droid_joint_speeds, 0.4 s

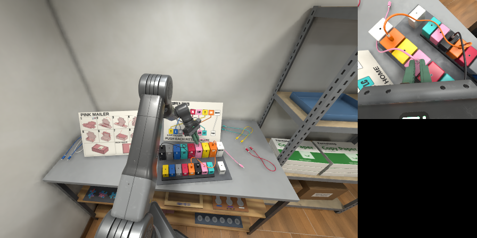R joints 48 61 72 -31 69 135, 303 -514 129, -54 -11 -83, -23 97 2, 10. Torso joints 538. Base. Head -38 39. Camera -101 -55 791, 62 -48 -62, -61 -79 0

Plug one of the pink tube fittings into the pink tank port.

[0.00, 0.07, -0.01, -0.01, -0.05, 0.03, 1.00, 0.000, 0.000, 0.000, 0.000, 0.00, 0.00]
